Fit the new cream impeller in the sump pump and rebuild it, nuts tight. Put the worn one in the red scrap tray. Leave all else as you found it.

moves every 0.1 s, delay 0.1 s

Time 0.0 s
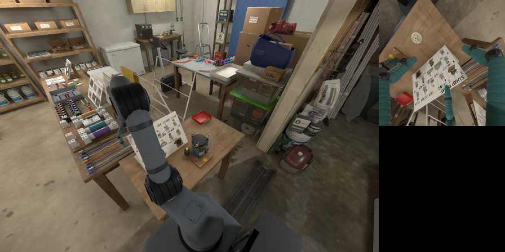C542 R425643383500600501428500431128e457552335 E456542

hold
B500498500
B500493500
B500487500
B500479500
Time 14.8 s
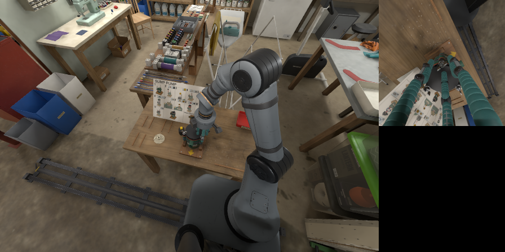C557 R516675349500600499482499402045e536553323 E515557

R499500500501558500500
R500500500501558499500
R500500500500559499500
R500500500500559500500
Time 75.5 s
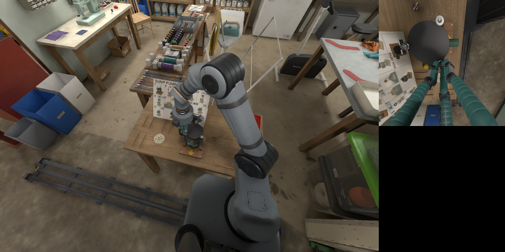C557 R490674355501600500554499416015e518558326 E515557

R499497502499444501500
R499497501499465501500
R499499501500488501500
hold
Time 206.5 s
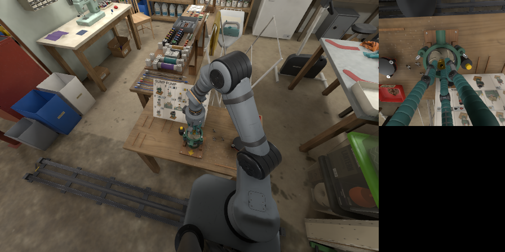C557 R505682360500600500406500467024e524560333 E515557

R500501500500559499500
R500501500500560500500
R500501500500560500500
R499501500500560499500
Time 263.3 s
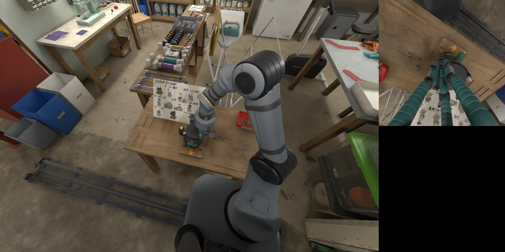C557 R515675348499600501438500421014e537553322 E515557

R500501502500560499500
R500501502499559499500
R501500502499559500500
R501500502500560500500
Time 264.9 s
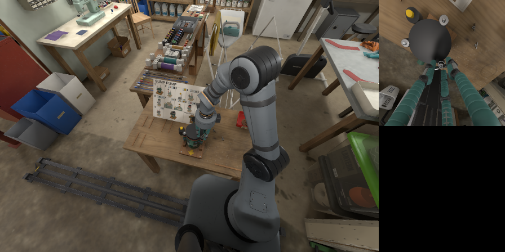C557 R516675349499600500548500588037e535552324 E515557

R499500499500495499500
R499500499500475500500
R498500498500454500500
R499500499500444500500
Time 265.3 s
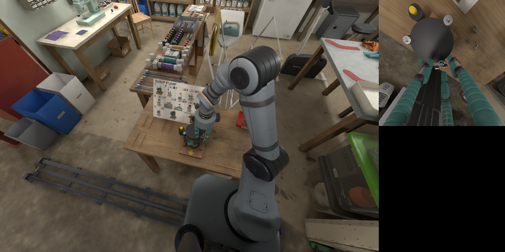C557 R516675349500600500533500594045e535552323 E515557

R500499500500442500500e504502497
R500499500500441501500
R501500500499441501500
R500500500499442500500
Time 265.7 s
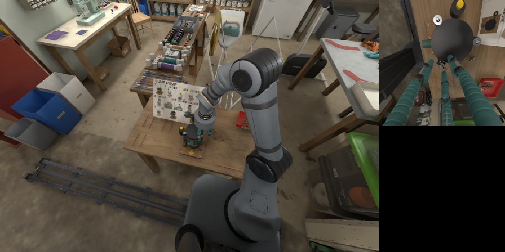C557 R516675349500600500451500587045e536552322 E515557

R500500501500441500500
R500500500500442501500
R501500499499442501500
R500500500499442500500
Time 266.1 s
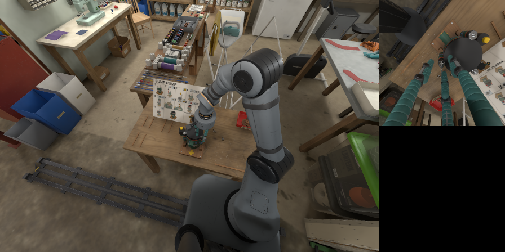C557 R516675349500600501402500518045e537553322 E515557

R500500500500441500500
R500500500500442500500
R500500500500441500500
R500500500499441500500
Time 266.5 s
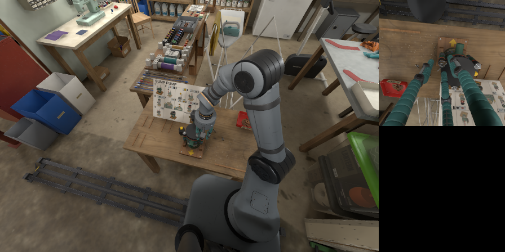C557 R516675349500600500423500437045e537553322 E515557

R500500501499441500500
R500500501500441500500
R500500500500441500500
R500500499500442500500
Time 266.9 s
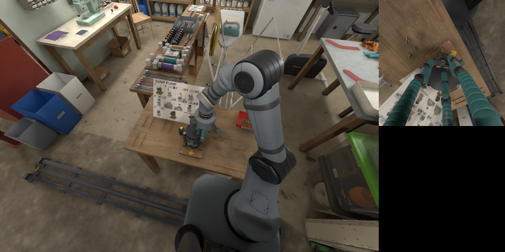C557 R516675349500600500499500400045e537553322 E515557

R500500500499441500500
R500500500499441500500
R500500500500442501500
R500500499500442501500
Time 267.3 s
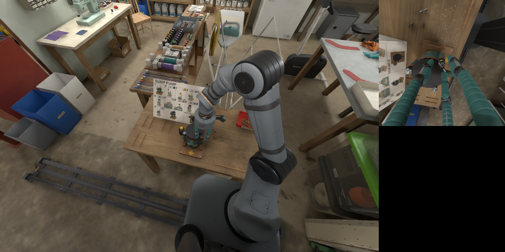C557 R516675349500600500576500435045e537553322 E515557

R501499499500446500460
R500500500500466500460
R500500500500488500460
R500500500500498500460
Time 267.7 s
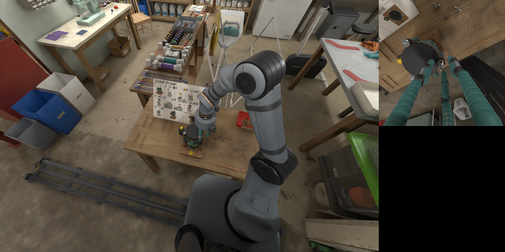C557 R516675349500600500600500502041e538553321 E515557

hold
hold
hold
hold
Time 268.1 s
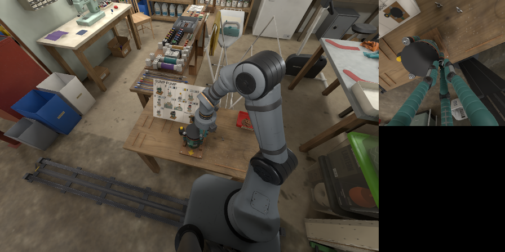C557 R516675349500600500600500504017e538553321 E515557

hold
hold
hold
hold
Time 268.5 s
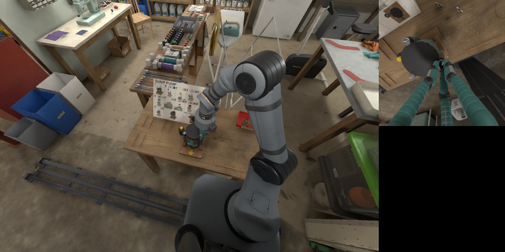C557 R516675349500600500600500504016e538553321 E515557

R500500500500525499500
R500500500500550499500
R500500500499559500500
R500500501499559500500e501501501
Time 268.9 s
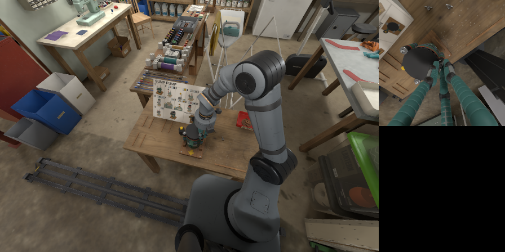C557 R516675349500600501595500469015e538553321 E515557

R500500501499559499500
R500500501500559500500
R500500501500560500500
R500500501500559500500
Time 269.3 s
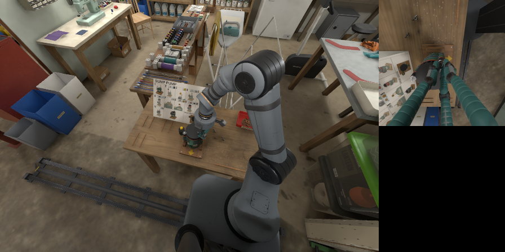C557 R516675349500600501536501407015e537553321 E515557

R500500501500559500500
R500500501500560500500
R500500501500560500500
R501500501500560500500e503501500
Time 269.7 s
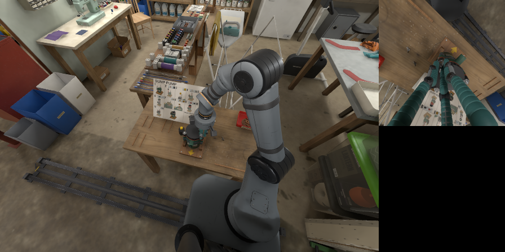C557 R516675349500600500451501413015e536553322 E515557

R501500501500560500500
R501500501501559500500
R501500501501560500500
R501500500501559500500
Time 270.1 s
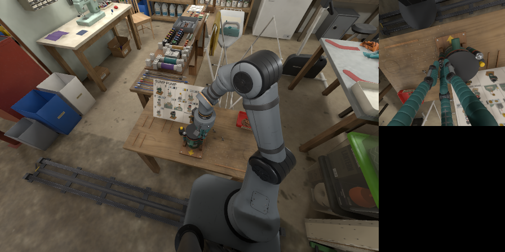C557 R516675349500600500401500484015e537554322 E515557

R501500500501559500500
R501500500501560499500
R501500500501560499500
R501500500501559499500
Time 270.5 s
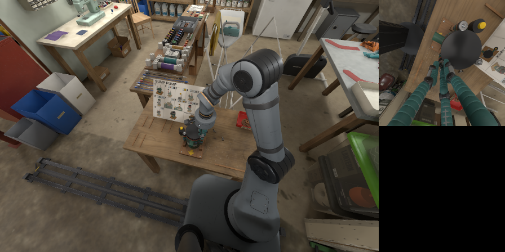C557 R516675349500600500425500566015e537553323 E515557

R501500500500559499500
R501500500500559499500
R500500500500560499500
R500500500500556498529
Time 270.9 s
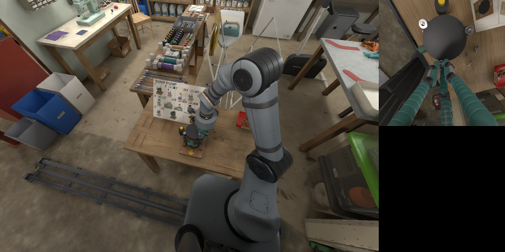C557 R516675349499600500502500600015e536552323 E515557

R500500500500535498500
R500500500500513499500
R500500500
hold
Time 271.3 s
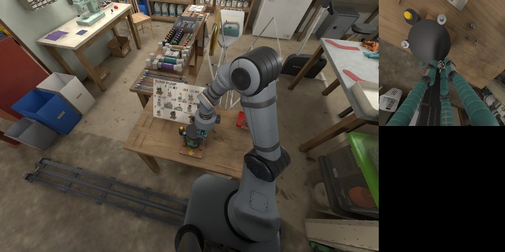C557 R516675349500600500553500585027e535552323 E515557

hold
hold
hold
R500500500500496500500
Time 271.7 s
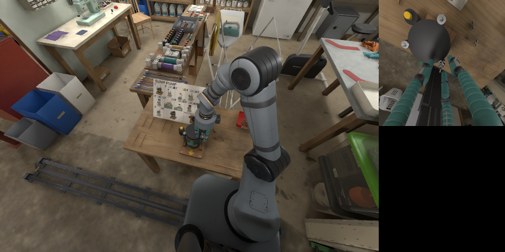C557 R516675349500600500553500585044e535552323 E515557

R499500500500476500500
R499500500500454500500
R500500500500444500500
R500500500499441500500
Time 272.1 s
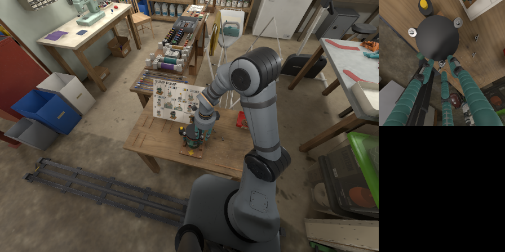C557 R516675349500600500510500599044e535552323 E515557

R500500500499442500500
R500500500500441501500
R500500500500441501500
R500500500500442500500
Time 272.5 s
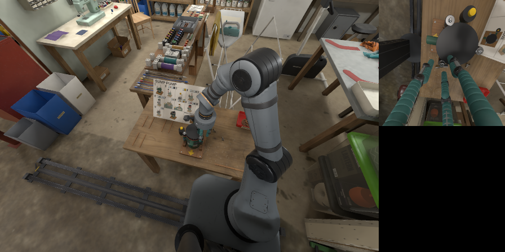C557 R516675349500600500430500572044e536552322 E515557

R500500500499442500500
R500500500499442500500
R500500500500441500500
R500500500500442501500
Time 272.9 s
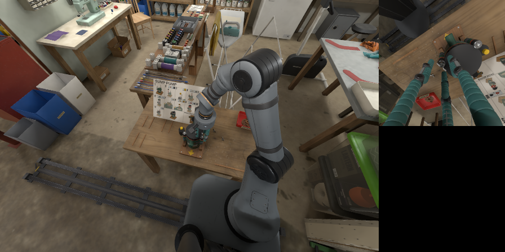C557 R516675349500600500400500493044e536553322 E515557

R500500500499441500500
R500500500499441500500
R500500500500442500500
R500500500500442500500e504504497
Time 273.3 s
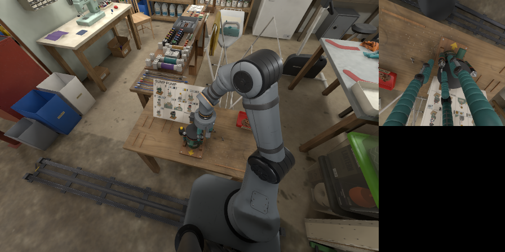C557 R516675349500600500441500419044e537553322 E515557

R501500500499442500500
R501500500499441501500
R500500500500442501500
R499500500500441500500
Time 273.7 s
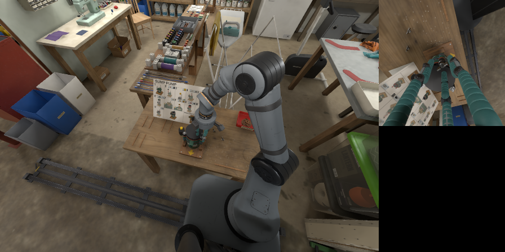C557 R516675349500600500524500403044e538554322 E515557

R500500500500442500500
R500500500500441500500
R500500500500441500500
R499500500500445500460
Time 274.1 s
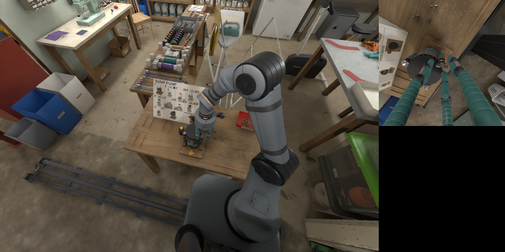C557 R516675349500600500590500456044e538554321 E515557

R499500500500465500460
R499500500500488500460
R500500500500498500462
hold
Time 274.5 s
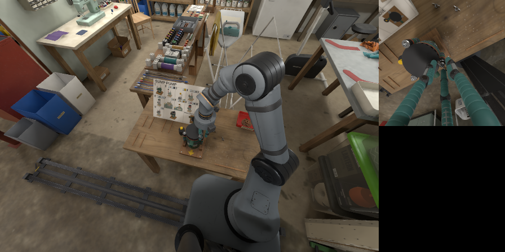C557 R516675349500600500600500497025e538554321 E515557

hold
hold
hold
hold
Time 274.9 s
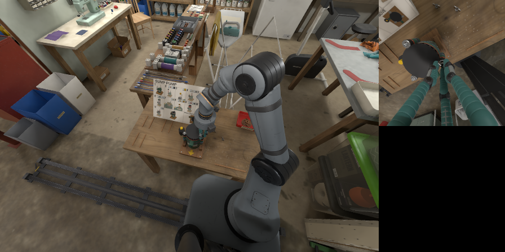C557 R516675349500600501600500497016e538554321 E515557

hold
hold
hold
R500500499499525500500
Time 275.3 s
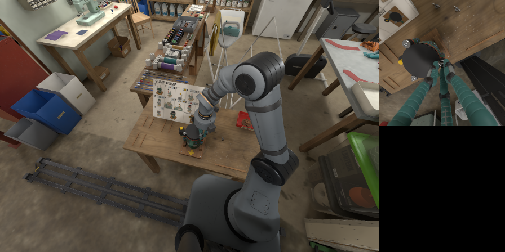C557 R516675349500600501600500497015e538554321 E515557

R501500500500550500500
R500500500500559500500
R500500500500560500500
R500500500500559500500
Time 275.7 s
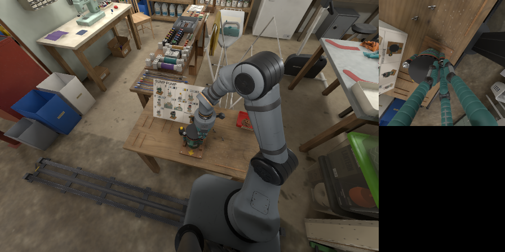C557 R516675349500600500575500434015e537554322 E515557

R500500500500560500500
R500500500501560500500
R500500500501559500500
R500500500500559500500
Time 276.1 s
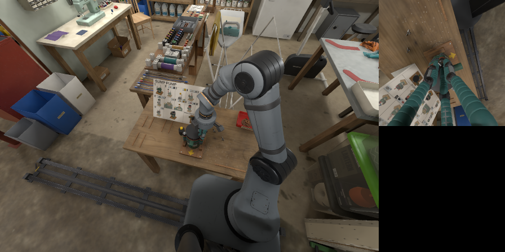C557 R516675349500600500497500400015e537554322 E515557

R500500500500560499500
R500500500500559499500
R499500501500559499500
R500500501500559499500e501501499
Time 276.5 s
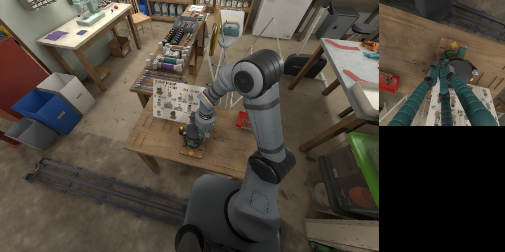C557 R516675349500600500421500438015e537553322 E515557

R500500501501560499500
R500500501501560499500
R500500501500560499500
R500500501500559499500
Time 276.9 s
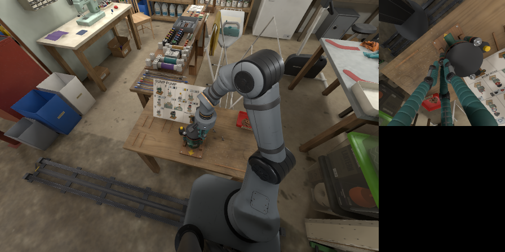C557 R516675349500600500403500523015e537553322 E515557

R500500501500559499500
R500500501500559499500
R501500501500559499500
R501500501500559499500
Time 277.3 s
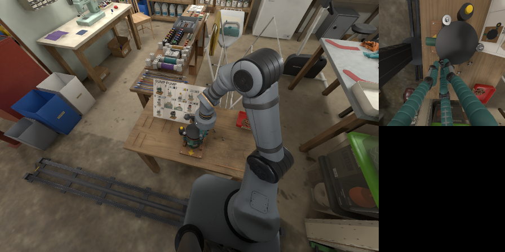C557 R516675348499600500455499589015e537552322 E515557

R501500501500559499500
R501500501500559499500
R501500500499555499530
R501500500499536499500
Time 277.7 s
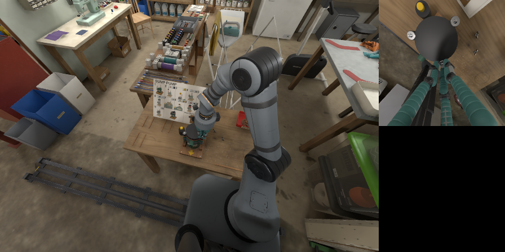C557 R516675349499600501540500592015e536552323 E515557

hold
hold
hold
hold
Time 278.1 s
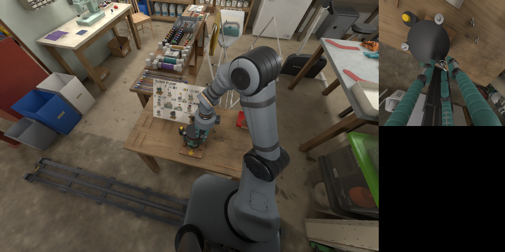C557 R516675349500600500558500581041e535552323 E515557

R500500500500496500500
R500500500500476500500
R501500501500454500500
R501500501500444500500
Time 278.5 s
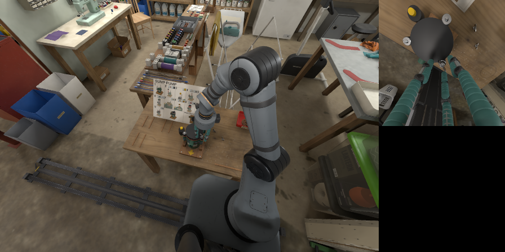C557 R516675349500600500537500593045e535552323 E515557

R500500500500441500500
R500500500500441500500
R500500500500441500500
R500500500499442501500
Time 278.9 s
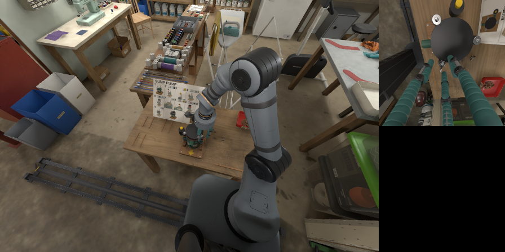C557 R516675349500600500453500588045e535552323 E515557

R500500500499442501500
R500500500500442500500
R500500500500441500500
R500500500500441500500
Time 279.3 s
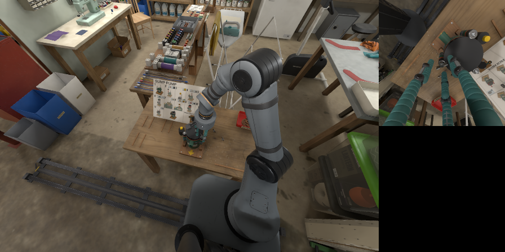C557 R516675349500600500402500521045e536553322 E515557

R500500501499442500500
R500500500499441500500
R500500500499442500500
R500500500500442501500
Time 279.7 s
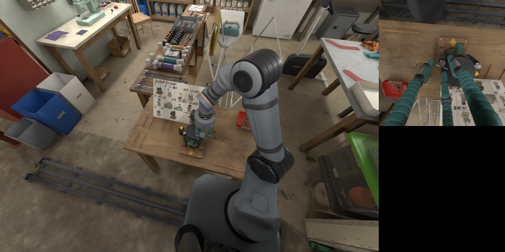C557 R516675349500600500421500438045e536553322 E515557

R500500500500442501500
R501500500500441500500
R500500500499441500500
R499500500499441500500
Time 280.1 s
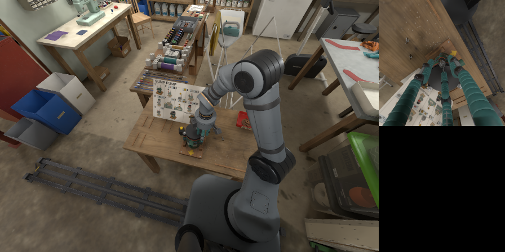C557 R516675349500600500497500400045e537553322 E515557

R500500500500442500500
R500500500500442500500
R500500500500442500500
R500500501500441500500
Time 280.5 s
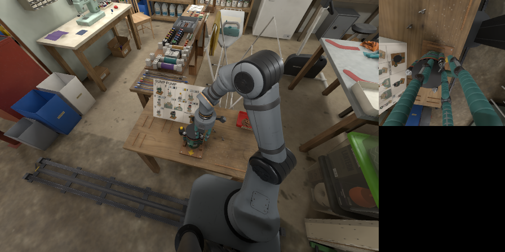C557 R516675349500600500574500433045e537553322 E515557

R501500501500445500460
R501500500500465500460
R500500500500487500460
R500500500500498500460
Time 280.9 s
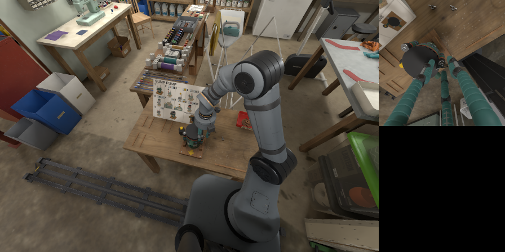C557 R516675349500600500600500490037e537554322 E515557

hold
hold
hold
hold
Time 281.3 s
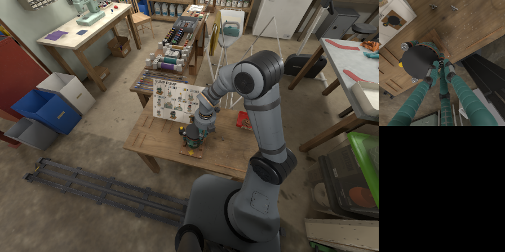C557 R516675349500600500600500491017e537554322 E515557

hold
hold
hold
hold
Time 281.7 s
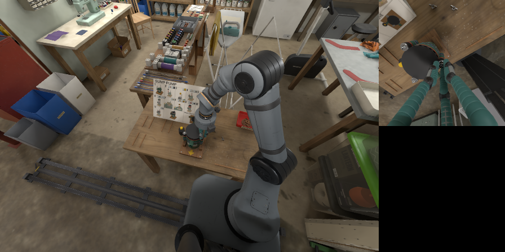C557 R516675349500600500600500491015e537554322 E515557

R500500501500525500500
R500500501501549500500e502500498
R500500501501558499500
R500500501501559499500
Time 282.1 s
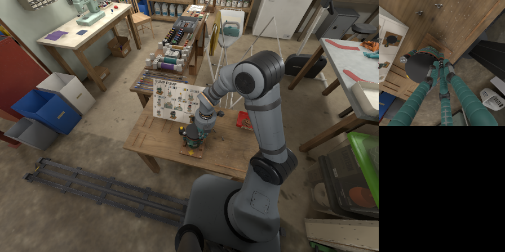C557 R516675349500600500585500448015e538554322 E515557

R500500501501559500500
R500500501501560500500
R500500501500559499500
R500500501500559499500
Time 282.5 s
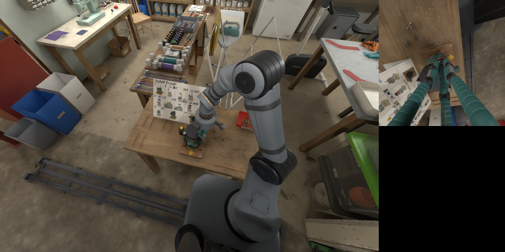C557 R516675349499600500515500401015e538553322 E515557

R500500501500559499500
R500500501500560499500
R501500501500560499500
R501500501500560499500e501501499
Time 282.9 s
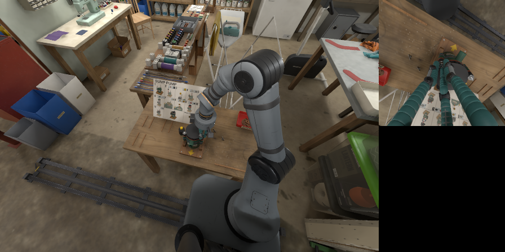C557 R516675349499600500434500425015e537553322 E515557

R501500501500559499500
R501500501500559499500
R501500501499559499500
R501500500499560499500
